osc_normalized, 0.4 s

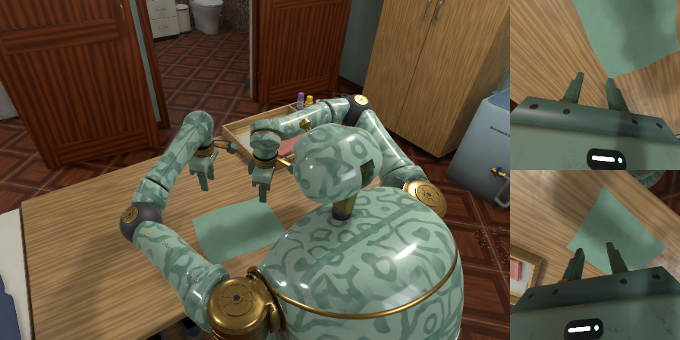R 452 -37 129, 2 -4 -100, -67 74 -4, 41. L 587 85 129, 3 -4 -100, -67 74 -5, 41. Base. Camera -111 364 795, 64 -42 -64, -54 -84 0

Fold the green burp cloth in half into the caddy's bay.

[-0.159, 0.128, -0.081, 0.026, 0.011, -0.324, 0.25, -0.060, -0.067, -0.084, 0.023, 0.027, -0.314, 0.25, 0.000, 0.000, 0.000]
